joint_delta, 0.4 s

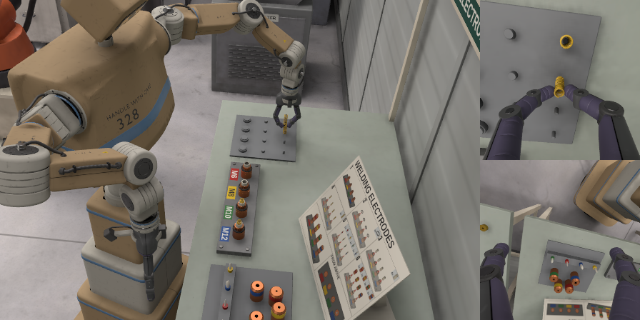R joints 131 51 -130 125 -70 16 39, 318 -342 275, 0 0 -100, -50 87 0, 126, tips 0 -74 146, 0 74 147. L joints 80 62 -123 63 -50 13 -56, 338 579 53, 0 0 -100, 90 45 0, 10, tips 0 13 146, 0 -14 147. Torso joints 656. Base. Camera 758 -942 1245, -27 70 -66, 92 39 4

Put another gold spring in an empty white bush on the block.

Ri500500500 L571545513578434473503490t500497499i500505498 B500500500
